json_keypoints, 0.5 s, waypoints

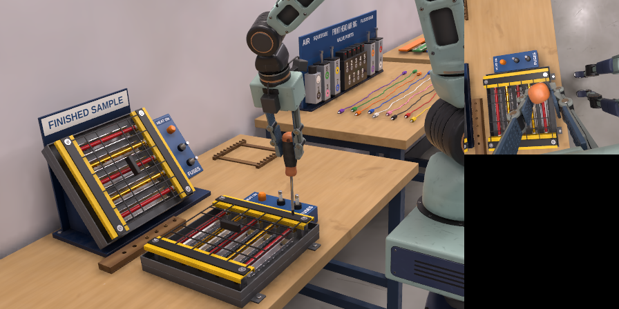R 416 -41 269, 7 -31 -95, -99 -16 -3, 33. Base. Camera -240 946 714, 60 -72 -36, -79 -61 -8
{"arm": {"points": [407.2, -4.0, 383.2, 441.9, -36.6, 269.9, 389.9, -44.8, 268.6]}, "base": [0.0, 0.0, 0.000]}

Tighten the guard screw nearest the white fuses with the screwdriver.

{"arm": {"points": [391.3, -48.8, 377.7, 421.4, -76.1, 264.3, 403.7, -86.0, 263.8]}, "base": [0.1, 0.1, 0.000]}
